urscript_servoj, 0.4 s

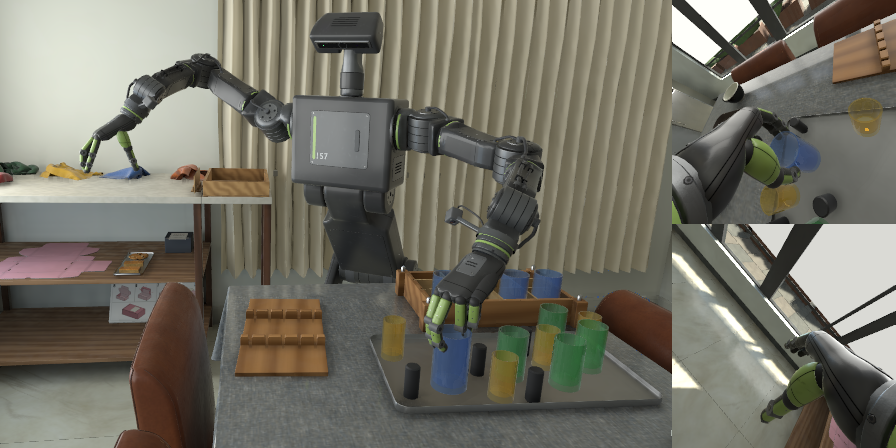R joints 31 120 -37 119 78 -55 63, 356 -524 1007, 0 0 -100, 78 -63 0, 96, tips 15 -12 123, 21 106 124, 4 106 125, -13 107 122, -28 104 102. L joints 79 52 -87 53 110 -50 -38, 622 410 849, -1 0 -100, -87 48 1, 52, tips 15 -12 124, 24 -79 125, 6 -79 125, -10 -40 63, -21 -39 57. Torso joints 373. Base. Camera 1437 520 1219, -91 -35 -24, -37 93 4
servoj([0.5419, 2.0882, -0.6418, 2.0804, 1.3578, -0.9565, 1.0992]) # right
rq_move(0) # right
set_thumb([0.015, -0.012, 0.123]) # right
set_index([0.021, 0.106, 0.124]) # right
set_middle([0.004, 0.106, 0.125]) # right
set_ring([-0.013, 0.107, 0.122]) # right
set_little([-0.028, 0.104, 0.102]) # right
servoj([1.3728, 0.9052, -1.5128, 0.9173, 1.9124, -0.8744, -0.6579]) # left
rq_move(116) # left
set_thumb([0.015, -0.012, 0.124]) # left
set_index([0.024, -0.079, 0.125]) # left
set_middle([0.006, -0.079, 0.125]) # left
set_ring([-0.010, -0.040, 0.063]) # left
set_little([-0.021, -0.039, 0.057]) # left
set_torso([0.373])
set_base([0.000, 0.000, 0.0000])

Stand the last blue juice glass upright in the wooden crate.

servoj([0.5444, 2.0907, -0.6453, 2.0827, 1.3577, -0.9542, 1.0999]) # right
servoj([1.5455, 1.0517, -1.5993, 1.1805, 1.8058, -0.9146, -0.3864]) # left
rq_move(156) # left
set_thumb([0.016, -0.029, 0.122]) # left
set_index([0.023, -0.068, 0.124]) # left
set_middle([0.006, -0.070, 0.123]) # left
set_ring([-0.010, -0.040, 0.059]) # left
set_little([-0.021, -0.040, 0.054]) # left
set_base([0.000, 0.000, -0.0001])
